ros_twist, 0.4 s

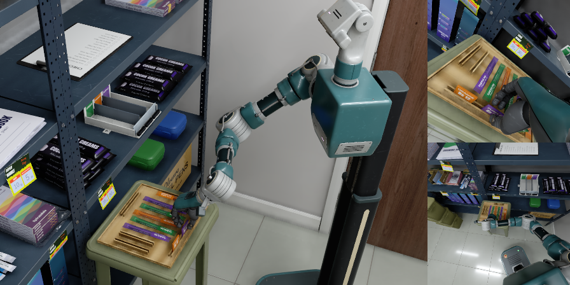R 527 80 263, 0 0 -100, 85 -53 0, 16, tips 15 32 125, 24 62 125, 6 62 126, -10 40 66, -21 39 60. Base. Camera 695 1293 1536, -16 -78 -61, -99 16 5

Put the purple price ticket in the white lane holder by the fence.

twist: {linear: {x: 0.001, y: 0.000, z: -0.001}, angular: {x: 0.00, y: 0.00, z: 0.00}}
gripper: {position: 0.003}
thumb: {thumb_x: 0.000, thumb_y: 0.015, thumb_z: 0.000}
index: {index_x: 0.000, index_y: -0.013, index_z: 0.000}
middle: {middle_x: 0.000, middle_y: -0.015, middle_z: 0.000}
ring: {ring_x: 0.000, ring_y: 0.000, ring_z: 0.000}
little: {little_x: 0.000, little_y: 0.000, little_z: 0.000}
cmd_vel: {linear: {x: 0.000, y: 0.000}, angular: {z: 0.000}}
